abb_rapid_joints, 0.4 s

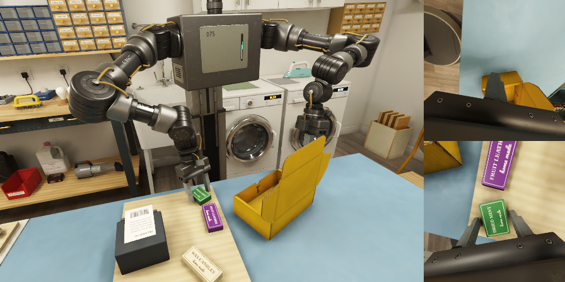R joints 72 43 -116 123 -53 -44 -35, 389 -256 792, 25 6 -97, 25 -97 0, 64. L joints 80 30 -97 112 -70 -18 71, 478 141 893, 13 -19 -97, 98 -13 15, 0. Torso joints 783. Base. Camera 963 -462 1304, -81 37 -45, 44 90 -5
T_ROB_R: MoveAbsJ [72.3,43.2,-116.2,123.1,-53.3,-43.6,-35.1], vmax, fine, tool0;
T_ROB_R: g_MoveTo 63.6;
T_ROB_L: MoveAbsJ [80.2,29.9,-96.6,112.0,-70.2,-17.7,70.5], vmax, fine, tool0;
T_ROB_L: g_MoveTo 0.0;
Set_torso [782.8];
Set_base [0.0,0.0,0.0];

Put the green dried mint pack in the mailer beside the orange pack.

T_ROB_R: MoveAbsJ [72.1,43.2,-116.2,122.9,-53.0,-43.8,-35.3], vmax, fine, tool0;
T_ROB_R: g_MoveTo 60.6;
T_ROB_L: MoveAbsJ [80.2,30.0,-96.6,112.0,-70.2,-17.6,70.5], vmax, fine, tool0;
Set_base [-0.1,0.0,0.0];
